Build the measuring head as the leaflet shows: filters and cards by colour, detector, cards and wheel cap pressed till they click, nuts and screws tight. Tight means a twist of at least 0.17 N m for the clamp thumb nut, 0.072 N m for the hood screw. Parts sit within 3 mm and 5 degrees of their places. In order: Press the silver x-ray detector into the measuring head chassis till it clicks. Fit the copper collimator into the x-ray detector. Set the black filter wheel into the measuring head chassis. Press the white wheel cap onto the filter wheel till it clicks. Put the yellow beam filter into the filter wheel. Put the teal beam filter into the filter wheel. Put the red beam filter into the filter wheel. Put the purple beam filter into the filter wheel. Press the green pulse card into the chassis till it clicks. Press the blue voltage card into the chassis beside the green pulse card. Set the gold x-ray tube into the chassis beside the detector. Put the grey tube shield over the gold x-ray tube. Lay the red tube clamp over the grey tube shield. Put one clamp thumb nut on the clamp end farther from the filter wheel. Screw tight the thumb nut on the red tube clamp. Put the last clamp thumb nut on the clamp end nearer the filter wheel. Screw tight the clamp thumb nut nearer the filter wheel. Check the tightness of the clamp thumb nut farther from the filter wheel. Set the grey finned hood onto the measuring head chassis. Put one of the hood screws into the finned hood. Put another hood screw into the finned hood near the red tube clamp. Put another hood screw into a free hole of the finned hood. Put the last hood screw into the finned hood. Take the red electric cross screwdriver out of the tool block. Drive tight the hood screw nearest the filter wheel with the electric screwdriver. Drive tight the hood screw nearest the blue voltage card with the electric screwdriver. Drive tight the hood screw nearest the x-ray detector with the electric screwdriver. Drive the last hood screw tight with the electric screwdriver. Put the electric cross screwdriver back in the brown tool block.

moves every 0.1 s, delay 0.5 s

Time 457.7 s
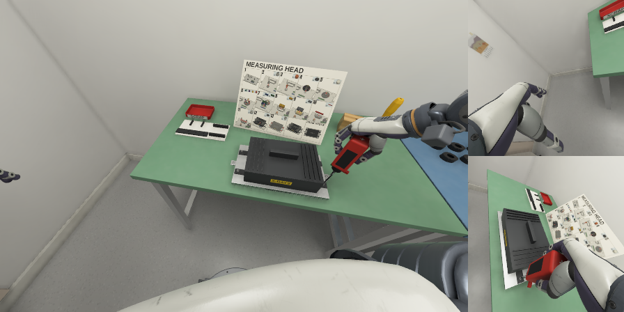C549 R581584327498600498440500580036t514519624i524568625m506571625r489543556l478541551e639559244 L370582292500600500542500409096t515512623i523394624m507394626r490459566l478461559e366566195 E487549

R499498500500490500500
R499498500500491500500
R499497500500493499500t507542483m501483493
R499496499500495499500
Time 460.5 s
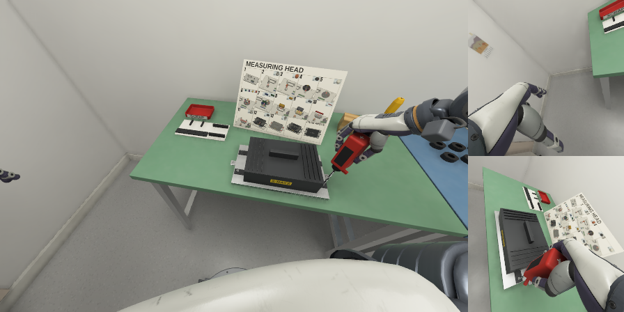C549 R580583328499600498443501582035t523520624i524571626m506569625r489543556l478541551e639558244 L370582292500600500542500409096t515512623i523394624m507394626r490459566l478461559e366566195 E487549

R500506500t501541484i497478493
R500507500
R501508500
hold
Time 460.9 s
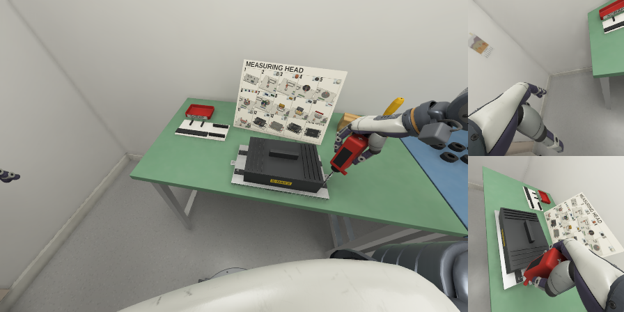C549 R580584328499600499443501582035t523520624i524571626m506569625r489543556l478541551e639558243 L370582292500600500542500409096t515512623i523394624m507394626r490459566l478461559e366566195 E487549

R501507500
hold
Rt510541484m499478491
Rt514542484i497481494m498477491
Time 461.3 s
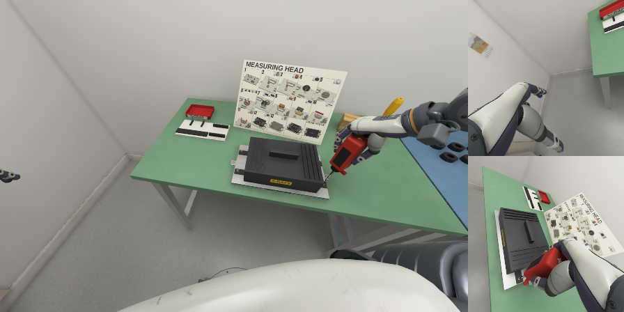C549 R580584328499600499443500582035t522520624i524570626m506570625r489543556l478541551e639558244 L370582292500600500542500409096t515512623i523394624m507394626r490459566l478461559e366566195 E487549

hold
Rt516542483
hold
Rt517543483i496480494
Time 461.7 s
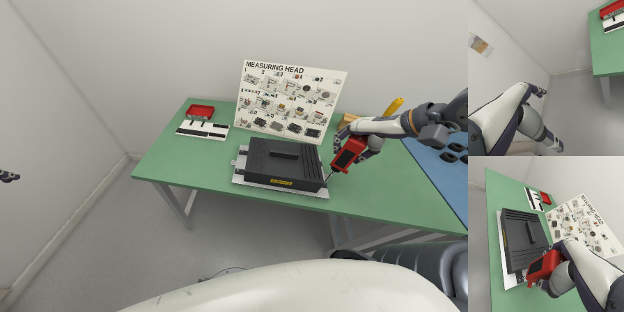C549 R580584328499600498442501581036t513519624i525569625m507572625r489543556l478541551e639558244 L370582292500600500542500409096t515512623i523394624m507394626r490459566l478461559e367566195 E487549

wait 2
R502504501500497499500
R502501502500491499500
R501500502500489500500
R501499501500489500500
R500499500500489500500
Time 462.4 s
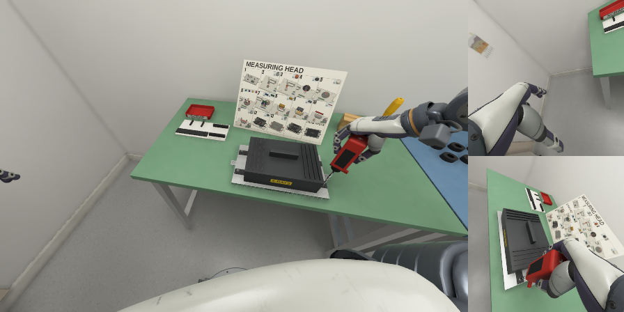C549 R580584328499600498440500580036t514519624i524569625m506572625r489543556l478541551e639558244 L370582292500600500542500409096t515512623i523394624m507394626r490459566l478461559e366566195 E487549

R500499500500490500500t511542483i497478493m500480492
R499498500500491499500e501504507
R499498500500491499500
R499497500500492500500
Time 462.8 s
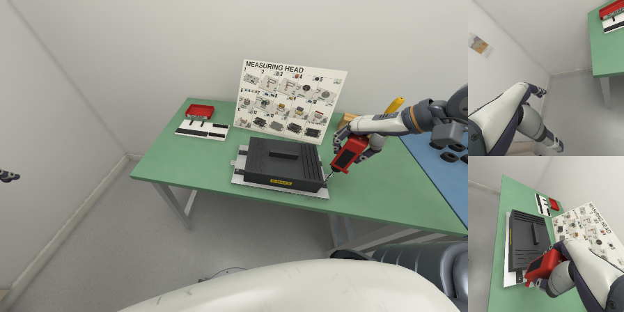C549 R580584328499600498427501569035t521519624i523570626m505570625r489543556l478541551e639558246 L370582292500600500542500409096t515512623i523394624m507394626r490459566l478461559e366566195 E487549

R499496499500494500500
R499493499t502541484i499478492m500484493
R499489499500502500500
R500488499500508500500
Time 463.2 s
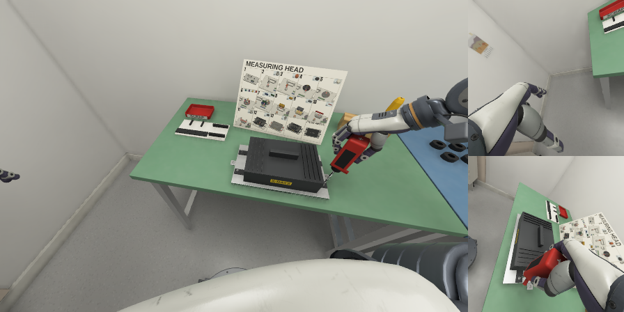C549 R580584328500600498416501554034t527520624i522570626m505567625r489543556l478541551e639558249 L370582292500600499542500409096t515512623i523394624m507394626r490459566l478461559e366566195 E487549

R500488499500513500500t492540485i499478493m501483492
R500487498501516500500
R500487498501519500500
R500497498499518500500
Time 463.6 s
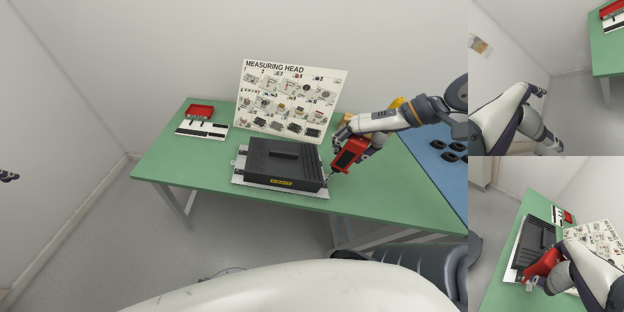C549 R580583328500600498414501551034t529520624i522571626m505567625r489543556l478541551e639558250 L370582292500600499542500409096t515512623i523394624m507394626r490459566l478461559e366566194 E487549

R501501500499516500500
R501500501499513500500
R500499499499509500500
R500499499500505500500
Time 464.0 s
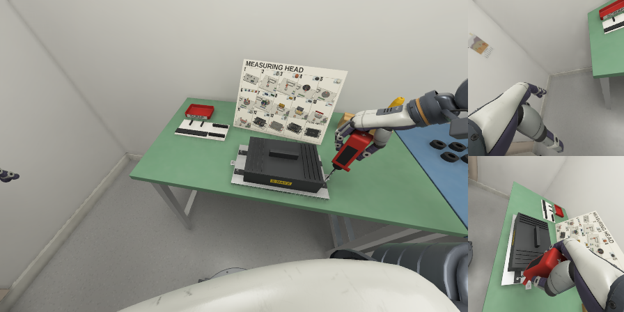C549 R580580328499600499427500569035t524520625i523571626m506569625r489543556l478541551e639558247 L370582292500600500542500409096t515512623i523394624m507394626r490459566l478461559e366566195 E487549

hold
hold
hold
hold
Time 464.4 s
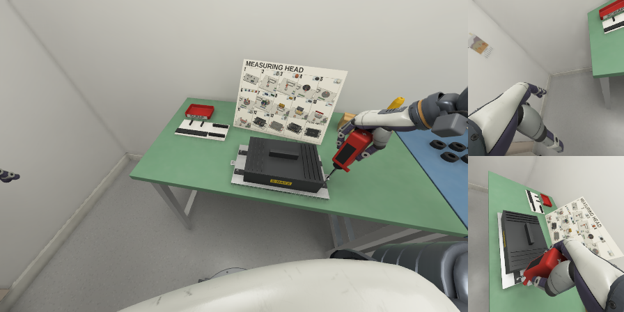C549 R580580328499600498443501582035t524520625i523571626m507569626r489543556l478541551e639558245 L370582292500600500542500409096t515512623i523394624m507394626r490459566l478461559e366566195 E487549

R499503498500500499500
R499507498t499540484
R499507498501500499500
R500505499
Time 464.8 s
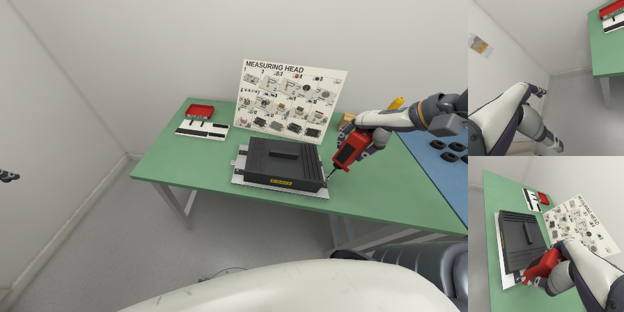C549 R580580328499600498443501582035t524520625i523571626m507569626r489543556l478541551e639558244 L370582292500600500542500409096t515512623i523394624m507394626r490459566l478461559e366566195 E487549

R500504499500500500500e500504498
R500503500
R500503500
R500504500
R500505500
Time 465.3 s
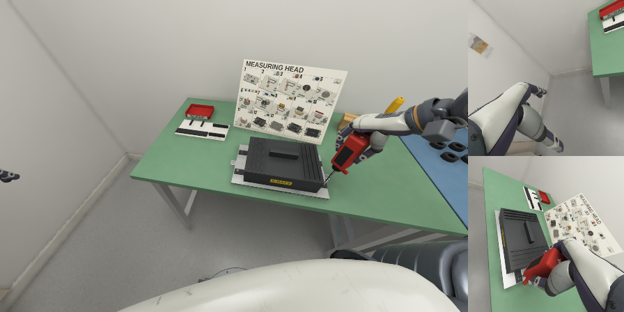C549 R580583327500600499443501582035t524520624i523571626m507569625r489543556l478541551e638558243 L370582292500600500542500409096t515512623i523394624m507394626r490459566l478461559e366566195 E487549

R501507500
R501507500
R501508500
Rt502541484i498480493
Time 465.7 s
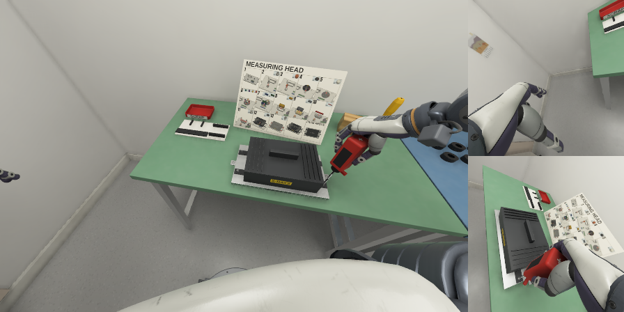C549 R580584327500600499443500582035t524520624i523570626m507568625r489543556l478541551e639559243 L370582292500600500542500409096t515512623i523394624m507394626r490459566l478461559e366566195 E487549

hold
Rt508542484i497481494m498479492
Rt512542483
hold
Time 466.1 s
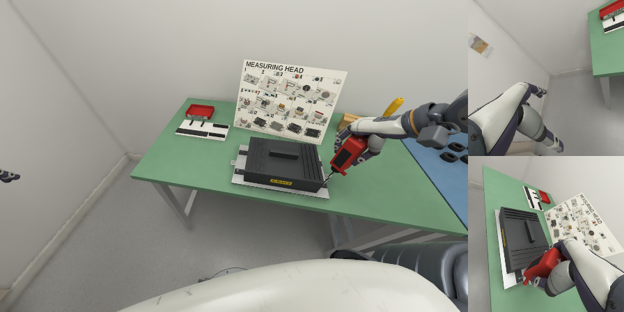C549 R580584327500600500443500582035t520519624i524570625m507570625r489543556l478541551e639558243 L370582292500600500542500409096t515512623i523394624m507394626r490459566l478461559e366566195 E487549

Rt516543483m497477491
hold
hold
R502503501500497499500
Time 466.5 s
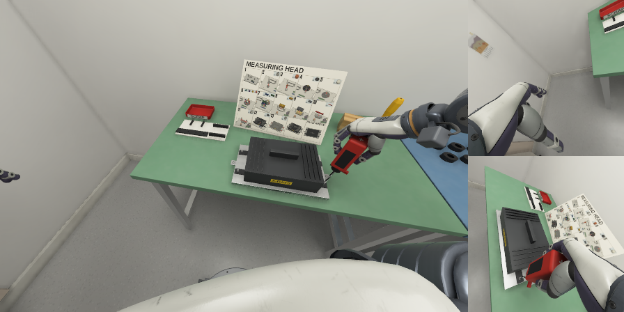C549 R580584327500600499442500581036t513519624i524568625m508571625r489543556l478541551e639558244 L370582292500600500542500409096t515512623i523394624m507394626r490459566l478461559e367566195 E487549

R502501501500491499500t517543482
R501500501500489500500
R501499501500489500500
R500499501500490500500i497480494m499479492
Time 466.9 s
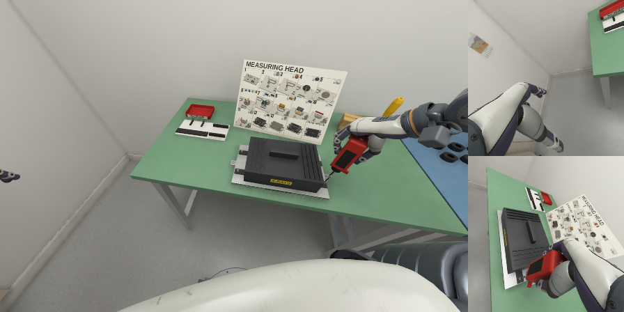C549 R580584327500600499441500581036t514519624i524568625m507571625r489543556l478541551e639558244 L370582292500600500542500409096t515512623i523394624m507394626r490459566l478461559e366566195 E487549

R499498500500490500500
R499498500500490500500
R499498500500490500500t508542483m500482492
R499497499500492499500
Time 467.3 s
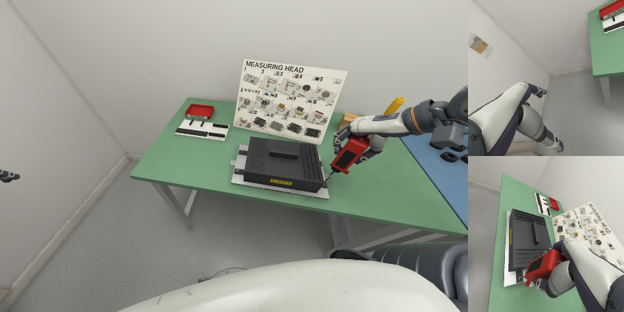C549 R580584327500600499426501567035t521519624i523570625m506569625r489543556l478541551e639558245 L370582292500600500542500409096t515512623i523394624m507394626r490459566l478461559e366566195 E487549

R499496499500494499500
R499492499
R499487499t501540484i499478493m500484493
R499480499t492540485m500483493
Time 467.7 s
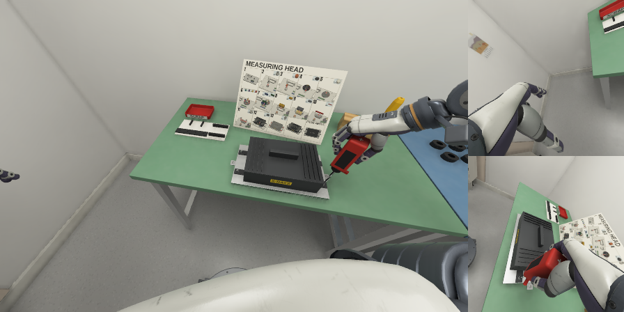C549 R580584327500600499417500555034t527520624i522570625m505568625r489543556l478541551e639558248 L370582292500600499542500409096t515512623i523394624m507394626r490459566l478461559e366566195 E487549

R499471499
R498467498
R497463502499501500500
R488461508499505500500
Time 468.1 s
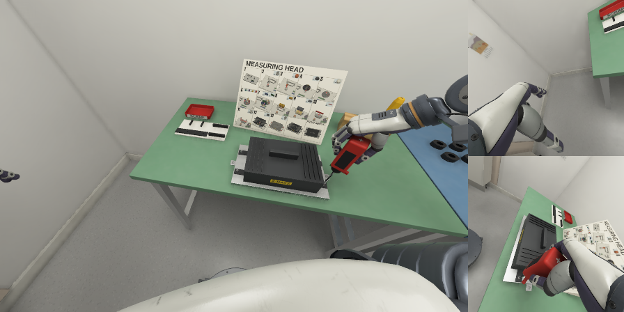C549 R580583327501600499413501550034t529521624i522571626m505568625r489543556l478541551e639558249 L370582292500600499542500409096t515512623i523394624m507394626r490459566l478461559e366566194 E487549

R477463512500509500500
R464474516500512500500
R456488520500515500500
R453497522500517500500
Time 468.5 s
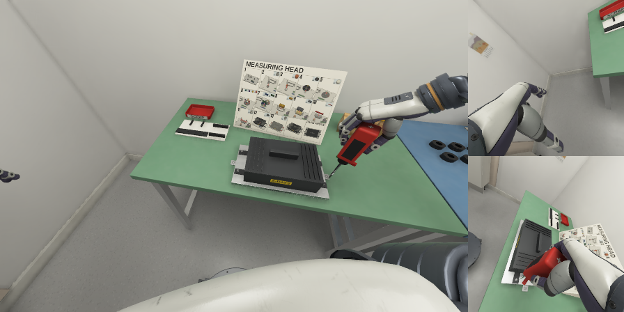C549 R579567328500600499415501552034t526520624i522571626m505568625r489543556l478541551e639556256 L370582292500600500542500409096t515512623i523394624m507394626r490459566l478461559e366566195 E487549

R454499522500518500500t497540485m500482492e484486545
R453500518500518500500e481483545
R451499514501518500500
R450500509501518500500
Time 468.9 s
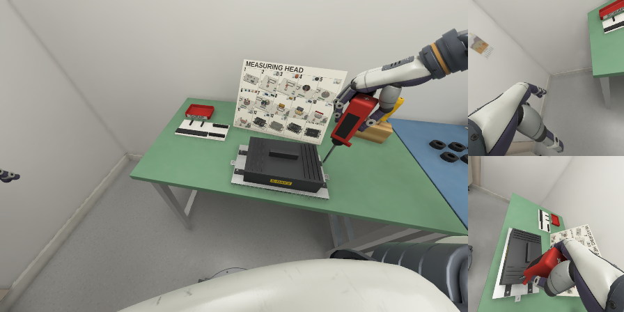C549 R565558334500600499424501565034t526520624i522571626m505568625r489543556l478541551e636552274 L370582292500600500542500409096t515512623i523394624m507394626r490459566l478461559e366566195 E487549

R451500506500518501500
R451500501500518501500t498540484i499478493
R451500497500518500500e456476541
R452503495500518500500e452476537
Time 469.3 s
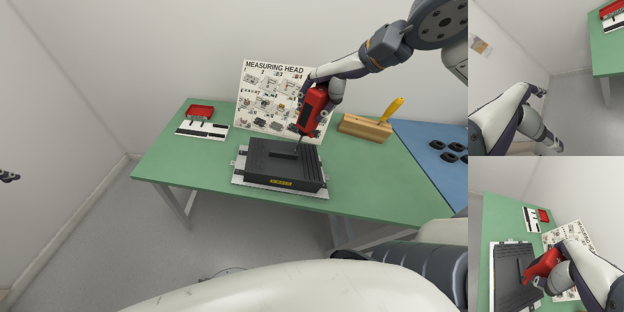C549 R545559342501600499444501583034t526520624i522571626m505568625r489543556l478541551e628545294 L370582292500600499542500409096t515512623i523394624m507394626r490459566l478461559e366566195 E487549

R453509494500518500500e449480534
R461518495501515500500e456489527
R472526496501511500500e466499520
R484532497500507501500t499540484e480508513
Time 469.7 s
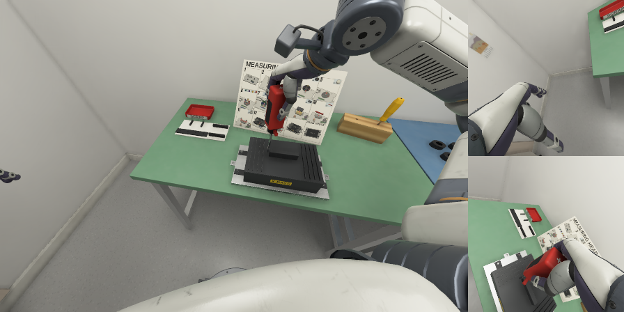C549 R524559343500600499468501595034t527520624i522571626m506568625r489543556l478541551e611537313 L370582292500600499542500409096t515512623i523394624m507394626r490459566l478461559e366566195 E487549

R492534498e490512508
R497529499
R499521500500500500500
R500511500
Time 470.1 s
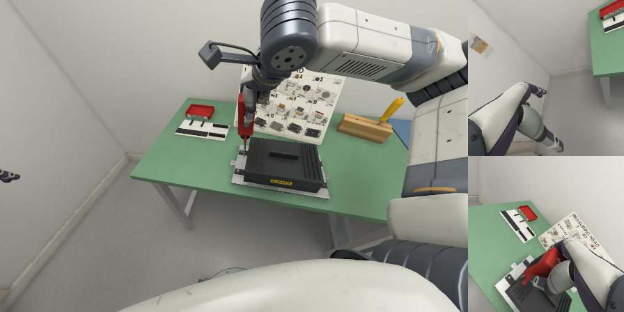C549 R507566341500600500489500599034t527520624i522571626m506568625r489543556l478541551e593532325 L370582292500600499542500409096t515512623i523394624m507394626r490459566l478461559e366566195 E487549

hold
hold
hold
hold
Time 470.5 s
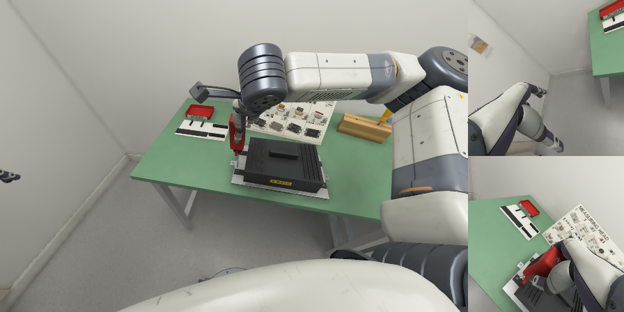C549 R505579341500600500492500600033t529521624i522571626m506567625r489543556l478541551e590537327 L370582292500600500542500409096t515512623i523394624m507394626r490459566l478461559e366566195 E487549

R501502499501501501500
R502505499
R502506499
R501504500
R500503500
R500502500
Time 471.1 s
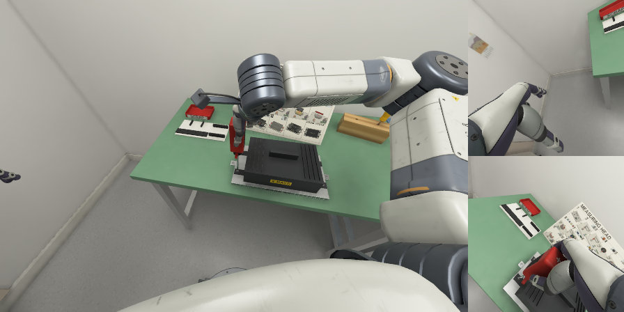C549 R505580341499600500492500600033t529521624i522571626m506567625r489543556l478541551e590538327 L370582292500600500542500409096t515512623i523394624m507394626r490459566l478461559e366566195 E487549

R500502500
R500503500
R500504500
R500505500
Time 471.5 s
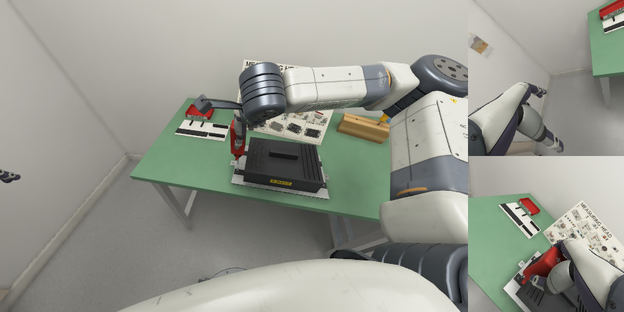C549 R505583341499600501493499600033t529521624i522571626m506567625r489543556l478541551e590539327 L370582292500600500542500409096t515512623i523394624m507394626r490459566l478461559e366566195 E487549

R500505500500500500500
R501506499
hold
hold
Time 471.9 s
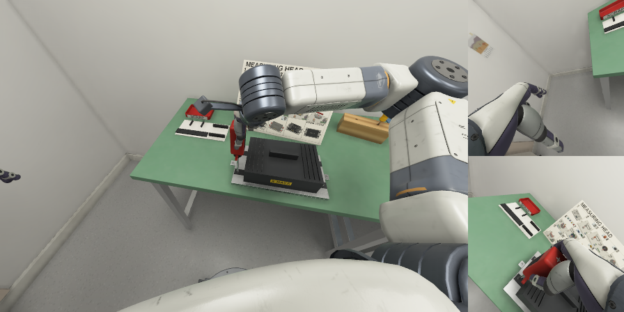C549 R505583341499600501493499600033t530521624i522571626m506567625r489543556l478541551e591540328 L370582292500600500542500409096t515512623i523394624m507394626r490459566l478461559e366566195 E487549

hold
R500506500
hold
Rt494539485m500484493
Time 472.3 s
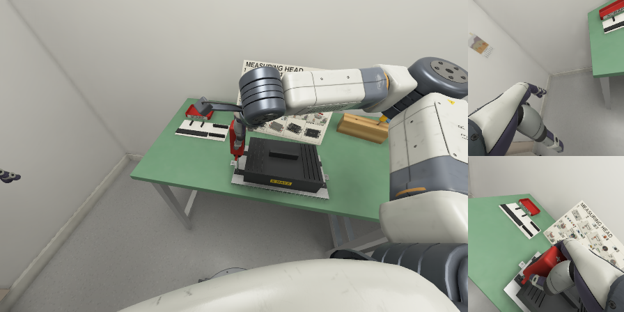C549 R505584341498600502493498600033t531521624i522571626m506566624r489543556l478541551e591540328 L370583292500600500542500409096t515512623i523394624m507394626r490459566l478461559e366566195 E487549

R501506500
hold
hold
R500506500
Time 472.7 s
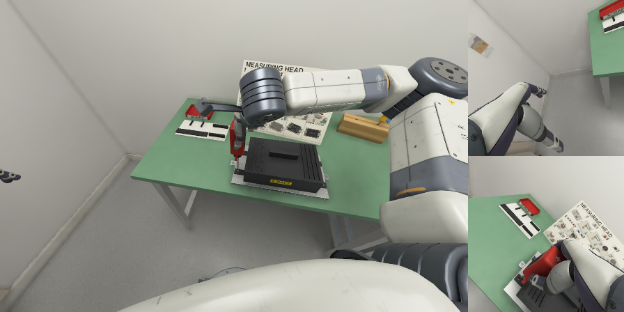C549 R505584341498600502493498600033t531521624i522571626m506566624r489543556l478541551e591540328 L370583292500600500542500409096t515512623i523394624m507394626r490459566l478461559e366566195 E487549

hold
R501507500
hold
hold
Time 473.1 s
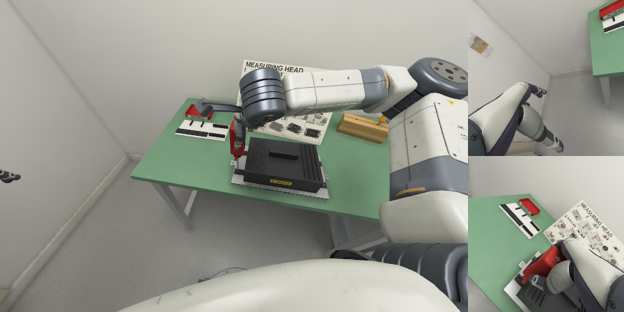C549 R505584341498600502493498600033t531521624i522571626m506566624r489543556l478541551e591540328 L370582292500600500542500409096t515512623i523394624m507394626r490459566l478461559e366566195 E487549

hold
R500507501
hold
hold
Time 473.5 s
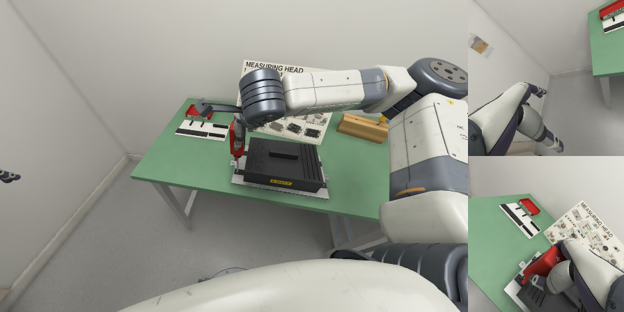C549 R505584341498600502493498600033t531521624i522571626m506566624r489543556l478541551e591540328 L370582292500600500542500409096t515512623i523394624m507394626r490459566l478461559e366566195 E487549

R501507500
hold
hold
hold
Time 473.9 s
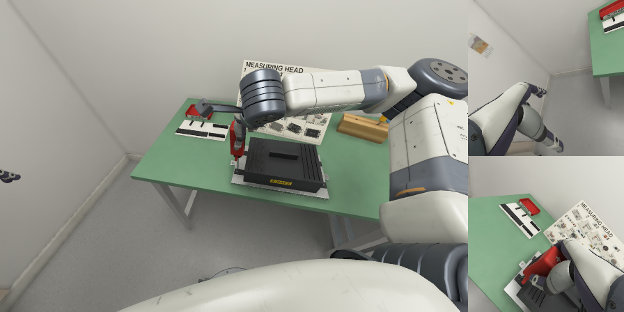C549 R505584341498600502493498600033t531521624i522571626m506566624r489543556l478541551e591540328 L370582292500600500542500409096t515512623i523394624m507394626r490459566l478461559e366566195 E487549

hold
hold
hold
hold
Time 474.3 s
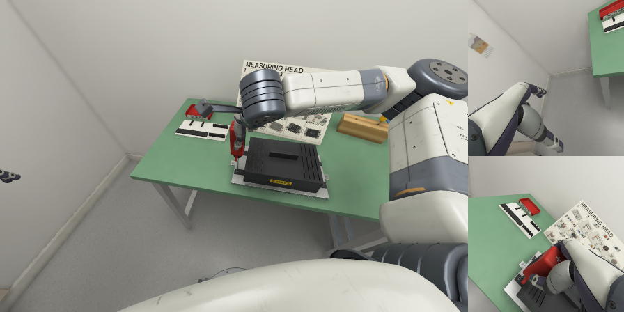C549 R505584341498600502493498600033t531521624i522571626m506566624r489543556l478541551e591540328 L370582292500600500542500409096t515512623i523394624m507394626r490459566l478461559e366566195 E487549

hold
hold
hold
Rt509541484i498479494m498477491
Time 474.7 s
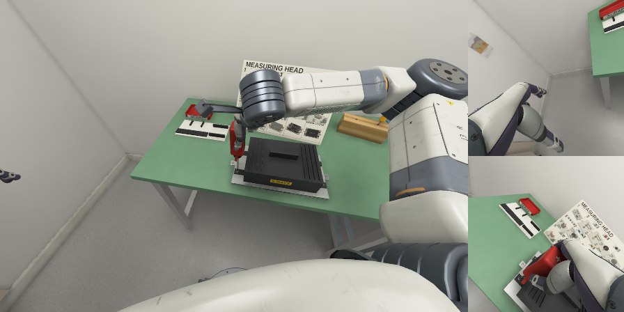C549 R505584341498600501493498600033t530521624i522571626m506567624r489543556l478541551e591540328 L370582292500600500542500409096t515512623i523394624m507394626r490459566l478461559e366566195 E487549

Rt513542484i497481494
Rt516542483
hold
hold
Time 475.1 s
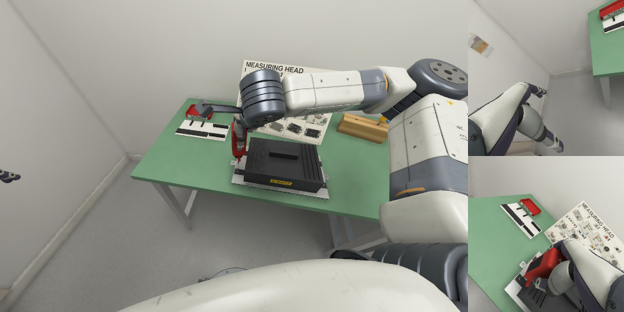C549 R505584341498600501491498600036t515520624i524570625m508572625r489543556l478541551e591540328 L370583292500600500542500409096t515512623i523394624m507394626r490459566l478461559e366566195 E487549

hold
R502503501499497499500
R502501502499492499500
R502500502500489499500i497480493m498476490
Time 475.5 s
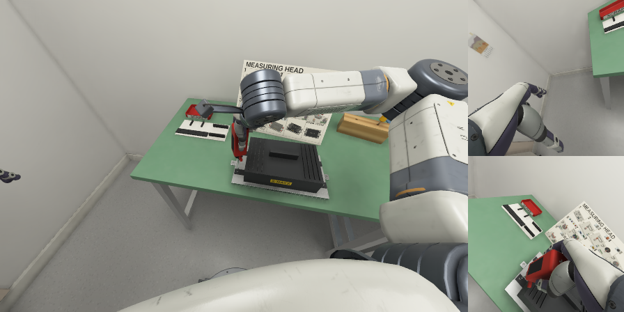C549 R505584341497600501490498600036t515519624i524569625m507572625r489543556l478541551e591541328 L370582292500600500542500409096t515512623i523394624m507394626r490459566l478461559e366566195 E487549

R501499502500489499500
R500498502500489500500t512543483m499479491
R500498501500490500500e511499494
R499498501500490500500
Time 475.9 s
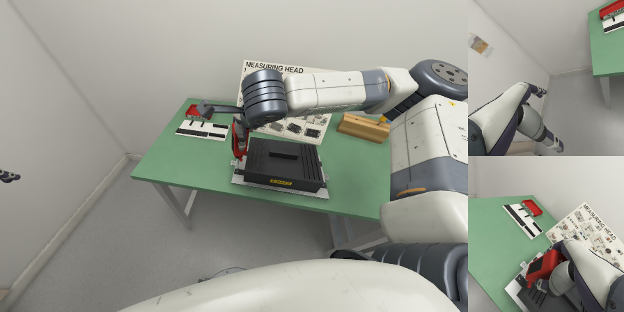C549 R505584341498600501482499598036t518519624i523569625m507571625r489543556l478541551e594541326 L370582292500600500542500409096t515512623i523394624m507394626r490459566l478461559e366566195 E487549

R499498501500491500500
R499497501500492501500
R499496500501494501500t504541483i498478493m499482492
R499492500
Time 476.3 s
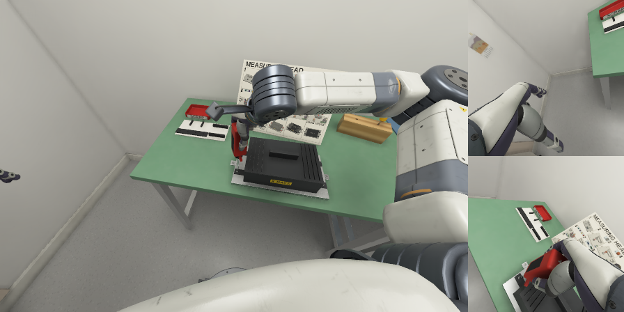C549 R505584341498600500466499594035t524519624i522570625m506569625r489543556l478541551e598542324 L370582292500600500542500409096t515512623i523394624m507394626r490459566l478461559e366566195 E487549

R499488500
R500486503500503500500t502540484m501484493
R501485506500507501500t491540485i500478493
R502485510501511501500
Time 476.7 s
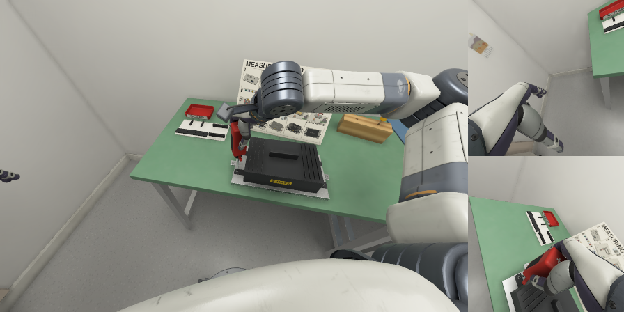C549 R505584341498600500452500588033t530521624i522571625m505567625r489543556l478541551e601543322 L370582292500600500542500409096t515512623i523394624m507394626r490459566l478461559e366566195 E487549

R503488512500514500500
R504500516499516500500
R504502520499517500500
R505501521500517499500
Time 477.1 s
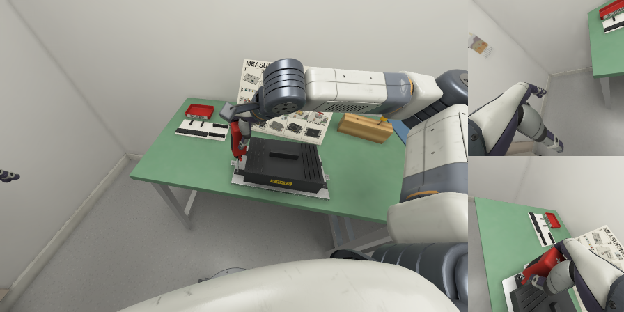C549 R505583342499600499452500588033t530521624i521571625m505567625r489543556l478541551e601542321 L370582292500600499542499409096t515512623i523394624m507394626r490459566l478461559e366566194 E487549

R505499519500518499500t497540484m500481492e489495506
R504498519500518500500e489493505
R504499519500517500500
R504499519501516500500
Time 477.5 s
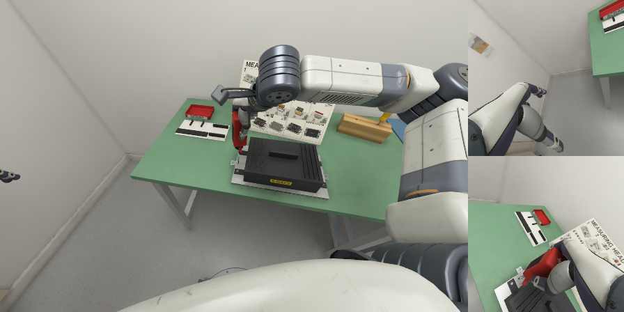C549 R506579349498600500472499596034t525520624i522571625m505568625r489543556l478541551e597541324 L370582292500600500542500409096t515512623i523394624m507394626r490459566l478461559e366566195 E487549

R504499516501514500500t498540484
R503500511500510500500
R502501507500507499500
R501501504
